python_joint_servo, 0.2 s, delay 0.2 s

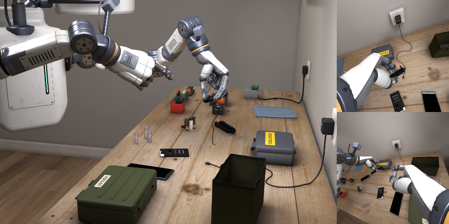R joints 91 2 -71 68 -67 58 -138, 398 223 307, -64 53 -56, 71 68 -16, 0, tips 33 78 94, 29 110 121, 5 40 64, -10 38 59, -22 37 54. L joints -14 75 46 107 66 -101 64, 364 464 216, 10 -31 -95, -51 -83 22, 11, tips 16 -32 124, 24 -57 126, 6 -58 125, -10 -43 56, -22 -42 51. Torso joints 535. Camera 1313 -270 504, -82 50 -27, 52 85 0
right.servo_j([1.584, 0.038, -1.243, 1.195, -1.170, 1.020, -2.413])
right.gripper.move(0.000)
right.move_thumb(0.033, 0.078, 0.094)
right.move_index(0.029, 0.110, 0.121)
right.move_middle(0.005, 0.040, 0.064)
right.move_ring(-0.010, 0.038, 0.059)
right.move_little(-0.022, 0.037, 0.054)
left.servo_j([-0.251, 1.311, 0.807, 1.859, 1.150, -1.767, 1.124])
left.gripper.move(0.011)
left.move_thumb(0.016, -0.032, 0.124)
left.move_index(0.024, -0.057, 0.126)
left.move_middle(0.006, -0.058, 0.125)
left.move_ring(-0.010, -0.043, 0.056)
left.move_little(-0.022, -0.042, 0.051)
torso.move(0.535)

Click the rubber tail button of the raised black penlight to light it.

right.servo_j([1.587, 0.037, -1.238, 1.185, -1.166, 1.028, -2.421])
right.move_thumb(0.033, 0.078, 0.095)
right.move_ring(-0.010, 0.037, 0.059)
left.servo_j([-0.328, 1.356, 0.694, 1.675, 0.926, -1.653, 1.154])
left.gripper.move(0.001)
left.move_thumb(0.018, -0.057, 0.115)
left.move_index(0.021, -0.046, 0.120)
left.move_middle(0.005, -0.045, 0.119)
left.move_ring(-0.011, -0.042, 0.056)
left.move_little(-0.021, -0.042, 0.051)
